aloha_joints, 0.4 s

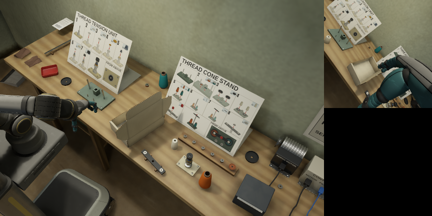R joints 2 -28 -69 95 9 83 -71, 143 -309 338, 0 0 -100, 100 0 0, 81, tips 13 -10 103, 18 89 104, 3 90 105. Torso joints 526. Base. Camera -232 -822 1108, 55 30 -78, 48 -88 0
[0.029, -0.481, -1.198, 1.650, 0.162, 1.449, -1.238, 1.00, 0.013, -0.010, 0.103, 0.018, 0.089, 0.104, 0.003, 0.090, 0.105, 0.526, 0.000, 0.000, 0.000]

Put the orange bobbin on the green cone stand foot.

[0.035, -0.484, -1.196, 1.664, 0.161, 1.439, -1.244, 1.00, 0.013, -0.010, 0.103, 0.018, 0.089, 0.104, 0.003, 0.090, 0.105, 0.483, 0.000, 0.000, 0.000]
